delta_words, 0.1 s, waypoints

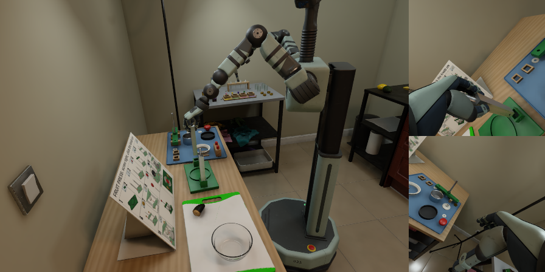R 140 371 1509, -8 99 -8, -99 -8 10, 81, tips 13 -10 103, 18 89 104, 3 90 105, -11 90 102. L -92 469 1013, -2 100 0, 98 2 21, 14, tips 13 -24 104, 19 -51 106, 5 -51 105, -8 -36 47. Base. Camera 1529, -3 45 89, 100 7 0

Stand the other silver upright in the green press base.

R left 1 L right 4 down 20 near 7 tipaway 0 close 14t503479492i499511496m500511495r500501500 B500500500
